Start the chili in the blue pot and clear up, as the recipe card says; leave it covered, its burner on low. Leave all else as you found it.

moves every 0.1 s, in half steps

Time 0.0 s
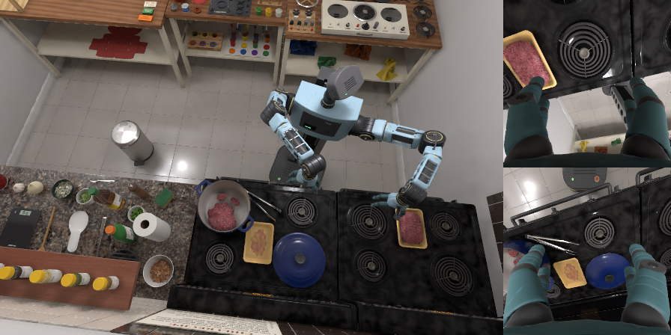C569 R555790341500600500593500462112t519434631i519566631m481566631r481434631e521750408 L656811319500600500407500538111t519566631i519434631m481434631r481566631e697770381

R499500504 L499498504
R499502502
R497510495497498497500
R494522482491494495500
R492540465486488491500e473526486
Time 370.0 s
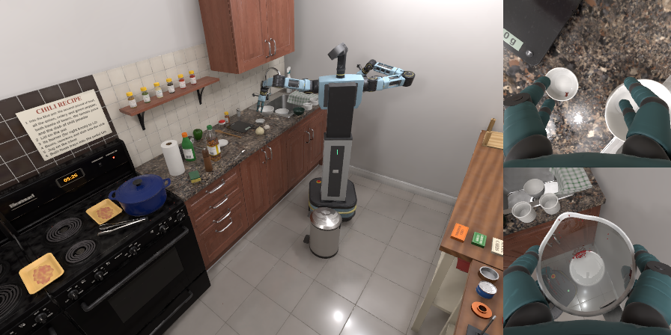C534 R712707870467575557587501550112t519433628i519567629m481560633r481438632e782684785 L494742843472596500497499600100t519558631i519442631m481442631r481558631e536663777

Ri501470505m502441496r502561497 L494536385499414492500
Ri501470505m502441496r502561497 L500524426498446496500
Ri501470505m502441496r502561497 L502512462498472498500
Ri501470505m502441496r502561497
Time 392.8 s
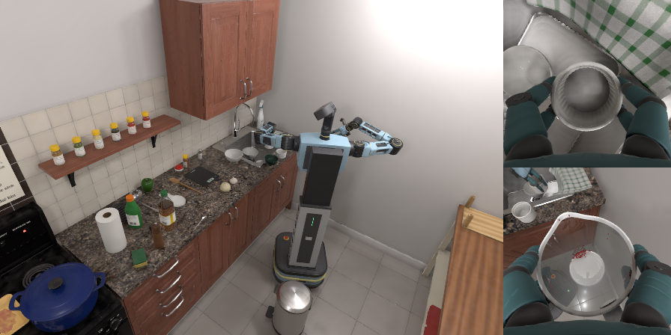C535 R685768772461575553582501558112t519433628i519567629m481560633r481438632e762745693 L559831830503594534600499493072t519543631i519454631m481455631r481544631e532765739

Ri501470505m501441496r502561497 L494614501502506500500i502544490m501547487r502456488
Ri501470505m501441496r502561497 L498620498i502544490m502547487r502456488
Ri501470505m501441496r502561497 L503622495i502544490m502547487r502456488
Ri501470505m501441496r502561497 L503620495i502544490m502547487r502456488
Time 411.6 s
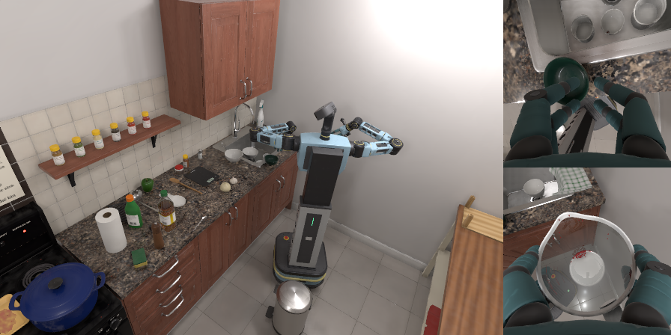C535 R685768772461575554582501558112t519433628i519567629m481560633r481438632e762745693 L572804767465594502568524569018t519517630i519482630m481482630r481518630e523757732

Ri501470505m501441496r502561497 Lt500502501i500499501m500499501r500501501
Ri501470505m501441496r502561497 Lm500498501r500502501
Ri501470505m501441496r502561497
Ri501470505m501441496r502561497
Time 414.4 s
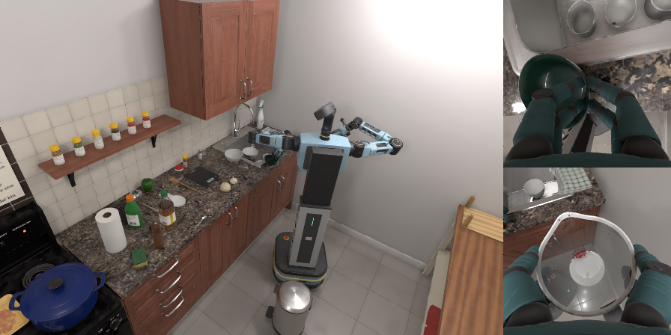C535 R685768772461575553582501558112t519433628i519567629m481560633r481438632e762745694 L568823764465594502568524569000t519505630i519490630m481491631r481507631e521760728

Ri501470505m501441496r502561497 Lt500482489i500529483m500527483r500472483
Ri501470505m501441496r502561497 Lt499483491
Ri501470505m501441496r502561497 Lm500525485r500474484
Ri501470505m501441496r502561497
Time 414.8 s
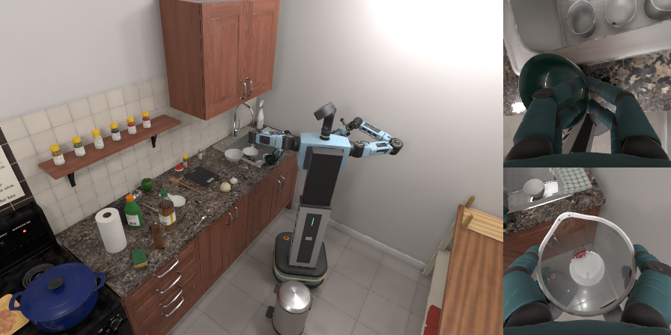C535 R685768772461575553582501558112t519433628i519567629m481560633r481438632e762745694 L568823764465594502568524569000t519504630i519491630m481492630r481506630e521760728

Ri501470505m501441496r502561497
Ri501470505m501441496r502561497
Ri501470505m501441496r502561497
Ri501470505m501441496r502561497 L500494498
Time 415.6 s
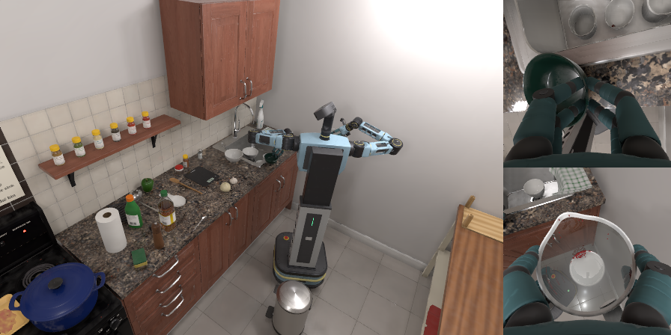C535 R685768772461575553582501558112t519433628i519567629m481560633r481438632e762745694 L568817764465594502568524569000t519504630i519490630m481492630r481506630e520758728

Ri501470505m501441496r502561497 L460440525497508504500
Ri501470505m501441496r502561497 L432462546496516507500t500482489i500531480m500529481r500471481
Ri501470505m501441496r502561497 L406484565496524509500t500479487i500534477m500532477r500468477
Ri501470505m501441496r502561497 L389500576496530509500t500477485i500537473m500535474r500465474
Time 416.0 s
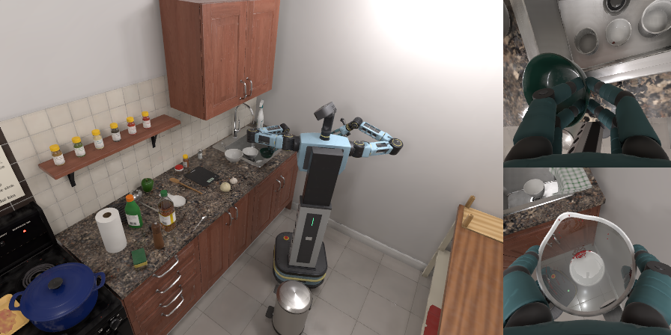C535 R685768772461575553582501558112t519433628i519567629m481560633r481438632e762745694 L557811773463593503574528561000t519504630i519491630m481492630r481506630e518755724

Ri501470505m501441496r502561497 L380506580496532511500
Ri501470505m501441496r502561497 L378508582496532511500r500466474
Ri501470505m501441496r502561497 L378506582498532512500
Ri501470505m501441496r502561497 L378506582498532512500
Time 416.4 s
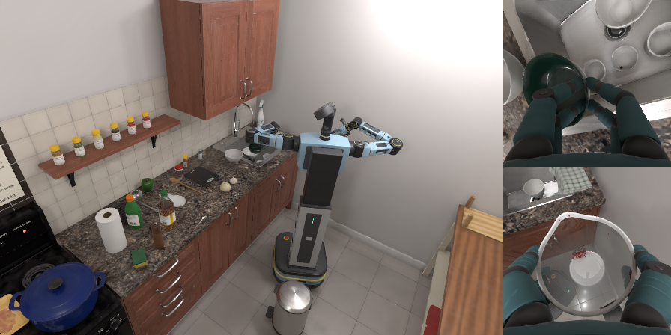C535 R685768772461575553582501558112t519433628i519567629m481560633r481438632e762745693 L538813785459591507581533548000t519504630i519491630m481492630r481506630e515754721

Ri501470505m501441496r502561497 L378508582498534512500
Ri501470505m501441496r502561497 L378508582498534512500
Ri501470505m501441496r502561497 L380508582498534512500e509496518
Ri501470505m501441496r502561497 L387506576500530512500e512500523
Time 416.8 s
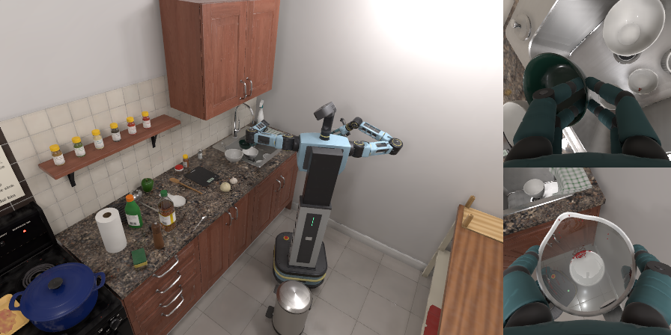C535 R684768772461575554582501558112t519433628i519567629m481560633r481438632e762745693 L515815802456589514588539528000t519504630i519491630m481492630r481506630e516754722

Ri501470505m501441496r502561497 L406504561500526512500e513504525
Ri501470505m501441496r502561497 L434502544500518508500e511506516
Ri501470505m501441496r502561497 L465500524501512506500e507502514
Ri501470505m501441496r502561497 Lt500478486m500535473
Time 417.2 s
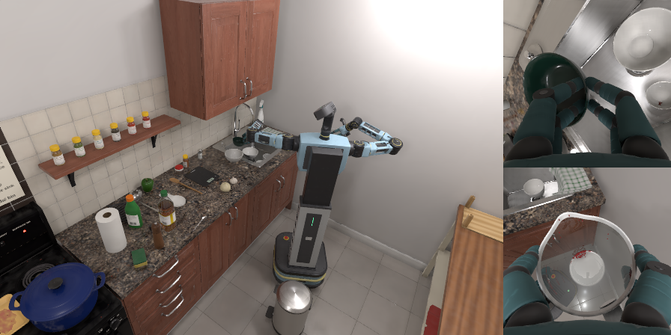C535 R684768772462575553582501558112t519433628i519567629m481560633r481438632e762745693 L504816810454587518588543519000t519504630i519491630m481492630r481506630e518754725

Ri501470505m501441496r502561497
Ri501470505m501441496r502561497
Ri501470505m501441496r502561497
Ri501470505m501441496r502561497
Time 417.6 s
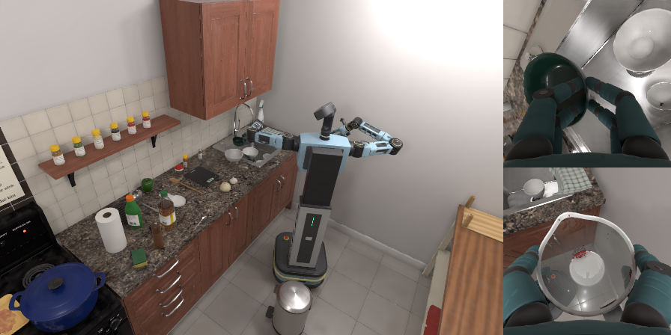C535 R684768772461575553582501558112t519433628i519567629m481560633r481438632e762745693 L504816810454587518588543519000t519504630i519491630m481492630r481506630e518754725

Ri501470505m501441496r502561497
Ri501470505m501441496r502561497
Ri501470505m501441496r502561497
Ri501470505m501441496r502561497
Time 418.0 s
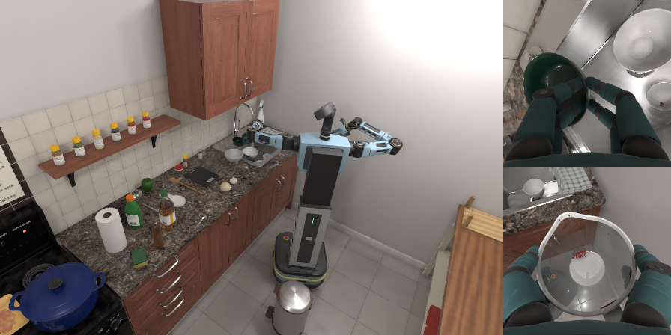C535 R684768772461575553582501558112t519433628i519567629m481560633r481438632e762745694 L504816810454587518588543519000t519504630i519491630m481492630r481506630e518754725

Ri501470505m501441496r502561497 L502498498
Ri501470505m501441496r502561497
Ri501470505m501441496r502561497
Ri501470505m501441496r502561497
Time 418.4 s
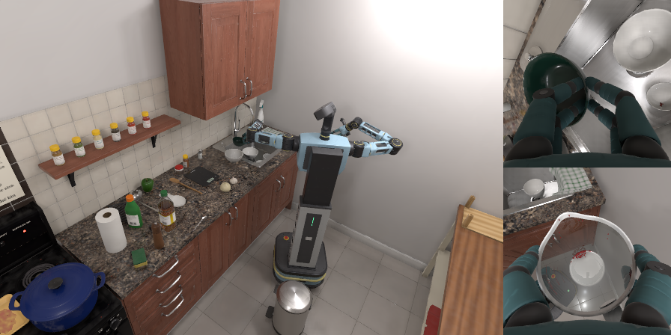C535 R684768772461575553582501558112t519433628i519567629m481560633r481438632e762745693 L504816810454587518588543519000t519504630i519491630m481492630r481506630e518754725

Ri501470505m501441496r502561497
Ri501470505m501441496r502561497 Lt499479487
Ri501470505m501441496r502561497
Ri501470505m501441496r502561497
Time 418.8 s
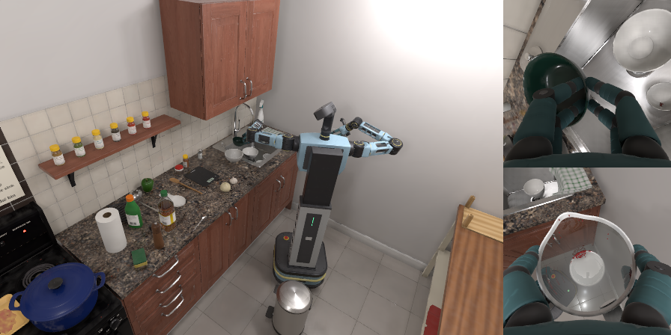C535 R684768772461575553582501558112t519433628i519567629m481560633r481438632e762745693 L504816810454587518588543519000t519504630i519491630m481492630r481506630e518754725

Ri501470505m501441496r502561497 L501496494499504496500
Ri501470505m501441496r502561497 L500496492496512489500
Ri501470505m501441496r502561497 L500510490495518483500
Ri501470505m501441496r502561497 L500534490496518481500
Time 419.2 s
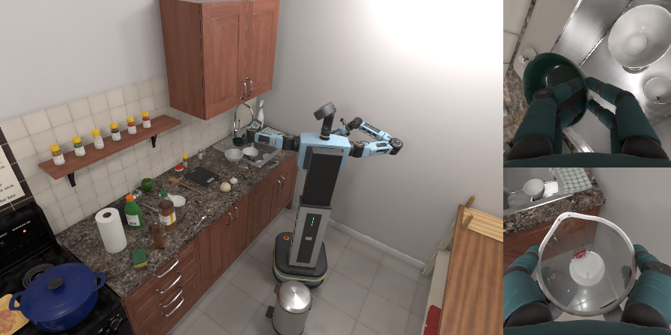C535 R685768772461575553582501558112t519433628i519567629m481560633r481438632e762745693 L504817809461590520592537512000t519504630i519491630m481492630r481506630e517754723

Ri501470505m501441496r502561497 L500562492497514485500
Ri501470505m501441496r502561497 L499586494
Ri501470505m501441496r502561497 L501602496
Ri501470505m501441496r502561497 L501608496500502500500
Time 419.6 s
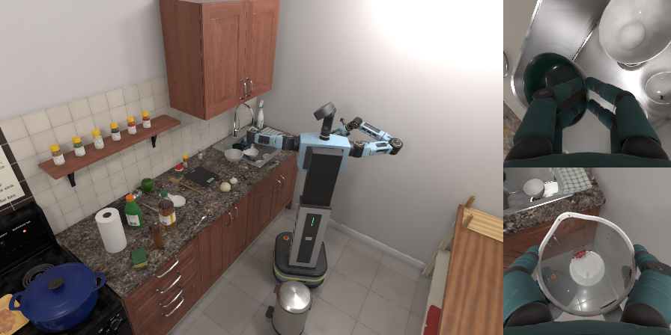C535 R684768772462575553582501558112t519433628i519567629m481560633r481438632e762745694 L504832809467592520594532507000t519504630i519491630m481492630r481506630e518757724

Ri501470505m501441496r502561497 L503610496
Ri501470505m501441496r502561497 L503610496
Ri501470505m501441496r502561497 L503608496
Ri501470505m501441496r502561497 L501606496
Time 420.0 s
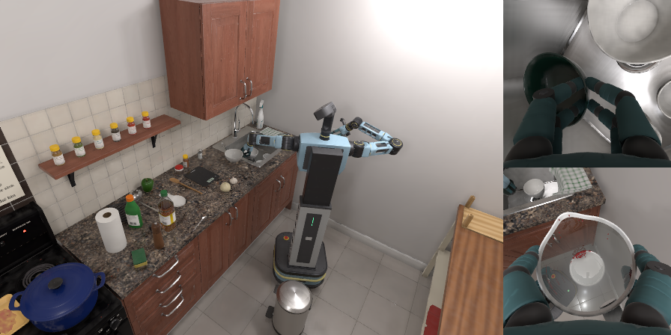C535 R684768772462575553582501558112t519433628i519567629m481560633r481438632e762745693 L504852808467592520594532506000t519504630i519491630m481492630r481506630e522764729

Ri501470505m501441496r502561497 L503594496
Ri501470505m501441496r502561497 L503576496
Ri501470505m501441496r502561497 L503552496
Ri501470505m501441496r502561497 L500530498
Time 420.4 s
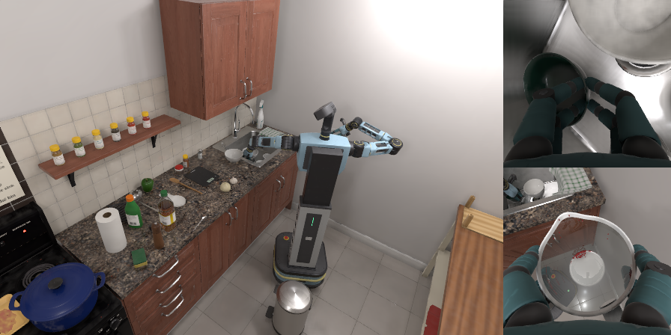C535 R684768772462575553582501558112t519433628i519567629m481560633r481438632e762745693 L504865808467592520594532506000t519504630i519491630m481492630r481506630e528772733

Ri501470505m501441496r502561497 L500516498t500489495i500521489m500520489r500481490
Ri501470505m501441496r502561497 Lt500501500i500501500m500499500r500500501
Ri501470505m501441496r502561497 Lt500502500i500498500m500498500r500502500
Ri501470505m501441496r502561497 Lt500504500i500496500m500496500r500504500
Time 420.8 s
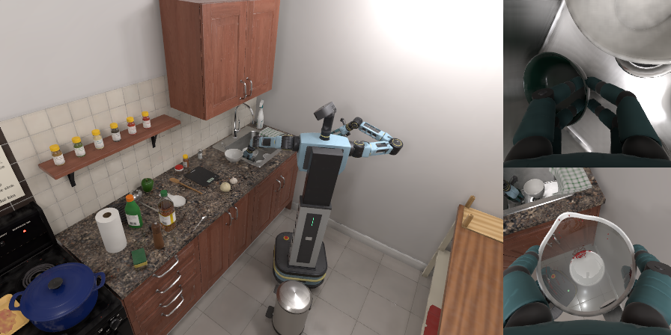C535 R685768772461575554582501558112t519433628i519567629m481560633r481438632e762745693 L504866808467592520594533506002t519506630i519488631m481489631r481508631e530773733

Ri501470505m501441496r502561497 Lt500510500i500492500m500493500r500509500
Ri501470505m501441496r502561497 Lt500511501i500491500m500492500r500510500
Ri501470505m501441496r502561497 Lt500508501i500496500m500495500r500507500
Ri501470505m501441496r502561497 Li500501500m500499500r500503500
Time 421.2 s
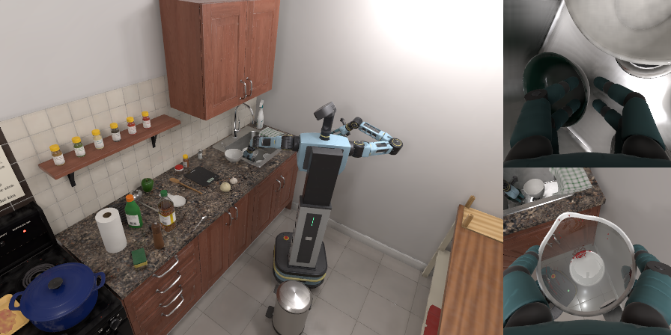C535 R685768772461575553582501558112t519433628i519567629m481560633r481438632e762745694 L504866808467592520594533506019t519517631i519481631m481482631r481517631e530773733

Ri501470505m501441496r502561497 Li500502500
Ri501470505m501441496r502561497
Ri501470505m501441496r502561497
Ri501470505m501441496r502561497
